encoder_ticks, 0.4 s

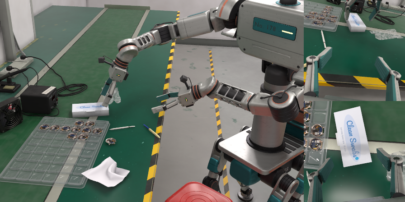R joints 62 49 -58 84 -162 97 28, 701 -468 822, 37 -21 -91, -49 -87 0, 109. L joints 63 -2 -95 87 14 -53 -96, 542 -274 823, 58 -69 -42, -77 -64 0, 108. Torso joints 251. Camera 1524 866 1586, -57 -69 -44, -78 63 2
2758,2605,1393,3001,208,3155,2370,109,2767,2022,968,3039,2208,1449,956,108,251

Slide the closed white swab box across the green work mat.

2775,2593,1331,2933,259,3066,2400,97,2766,2022,968,3039,2207,1449,956,108,251
